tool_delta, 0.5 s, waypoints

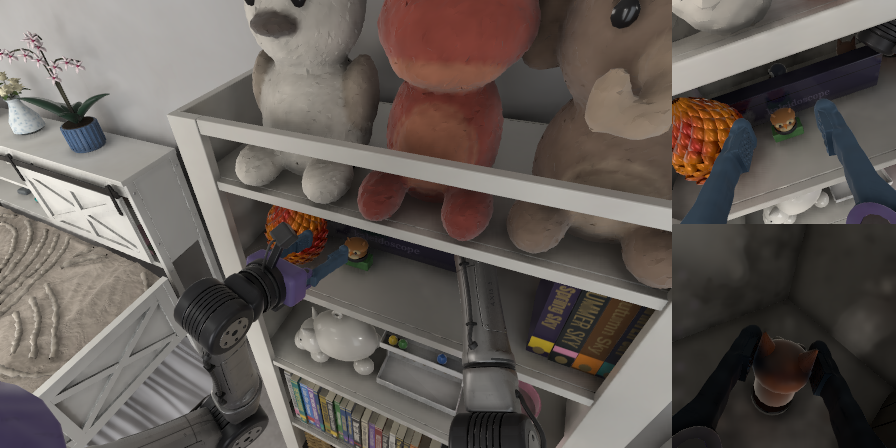R 379 503 545, 89 36 28, 28 5 -96, 41. L -51 419 449, 56 26 79, 81 0 -58, 55. Camera 568, -4 64 77, 100 7 0

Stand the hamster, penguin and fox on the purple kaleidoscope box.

R539471366546547490490 L500500500
